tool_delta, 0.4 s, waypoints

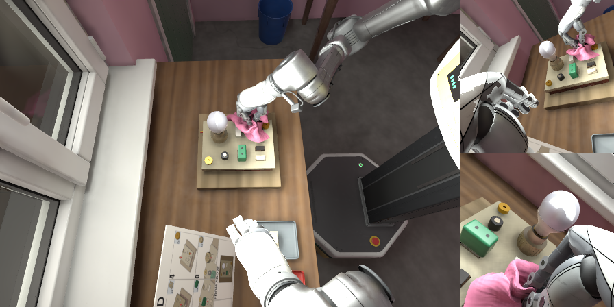R 43 763 421, 0 100 -1, -100 0 -8, 0, tips 16 38 135, 25 53 135, 6 53 136, -11 52 131. L 44 585 22, 0 100 0, 50 0 -87, 104, tips 9 10 133, 25 -112 135, 6 -113 135, -11 -113 131. Base. Camera 871, -3 93 37, 100 3 0

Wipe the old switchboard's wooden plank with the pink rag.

R461447508499513508500t506544477i493476488m499486492r500500500 L502500499500500500500 B500500500
